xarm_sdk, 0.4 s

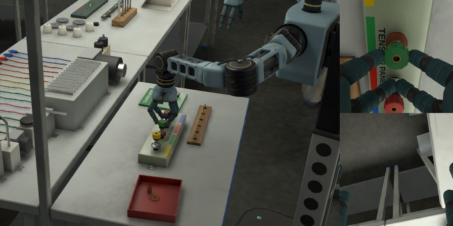R 426 -204 285, 0 0 -100, 0 100 0, 112, tips 19 -66 131, 19 66 131, -19 66 131, -19 -66 131. L 399 424 106, 0 0 -100, 95 30 0, 22, tips 18 19 131, 19 -19 131, -19 -6 127, -19 6 127. Base. Camera -331 1830 981, 40 -79 -47, -88 -48 6
right.set_servo_cartesian([426.0, -204.4, 284.9, -180.0, -0.1, 180.0])
right.set_gripper_position(850)
right.move_thumb(18.6, -65.8, 131.2)
right.move_index(18.6, 65.7, 131.2)
right.move_middle(-18.6, 65.7, 131.2)
right.move_ring(-18.6, -65.7, 131.2)
left.set_servo_cartesian([398.8, 424.4, 106.0, -180.0, -0.1, 107.4])
left.set_gripper_position(167)
left.move_thumb(18.3, 19.1, 130.6)
left.move_index(18.6, -19.0, 131.0)
left.move_middle(-18.6, -6.1, 126.7)
left.move_ring(-18.6, 6.0, 126.8)
base.move(0.0, 0.0, 0.0)

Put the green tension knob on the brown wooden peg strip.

right.set_servo_cartesian([425.8, -204.2, 284.6, -180.0, 0.0, 180.0])
left.set_servo_cartesian([412.0, 439.1, 106.1, -179.9, 0.2, 170.8])
left.set_gripper_position(53)
left.move_thumb(18.5, 5.6, 125.7)
left.move_index(17.6, 2.0, 122.0)
left.move_middle(-18.6, 0.4, 123.5)
left.move_ring(-18.6, -0.5, 123.6)
base.move(0.0, -0.1, 0.0)
